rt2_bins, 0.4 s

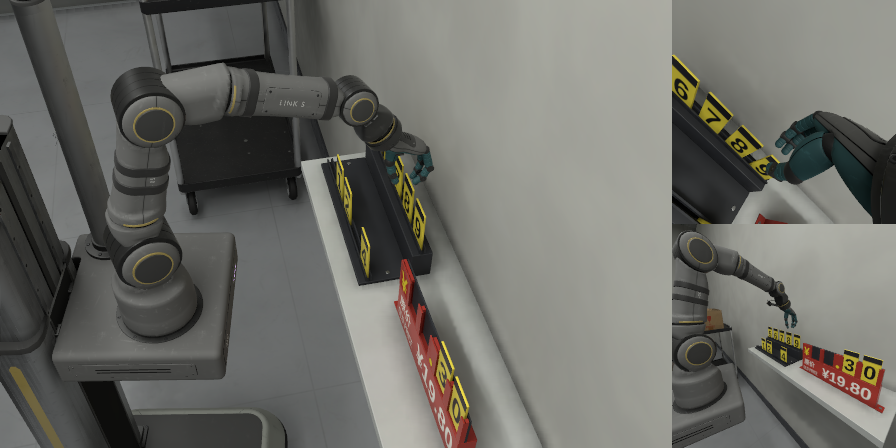R 493 164 195, -2 -1 -100, 97 22 -2, 22, tips 12 22 104, 18 56 105, 4 56 105. Base. Camera 356 -789 1057, 1 70 -72, 100 -2 0

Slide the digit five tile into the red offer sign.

0 120 207 125 128 125 126 186 128 128 128 128 128 128 128 128 128 128 128 128
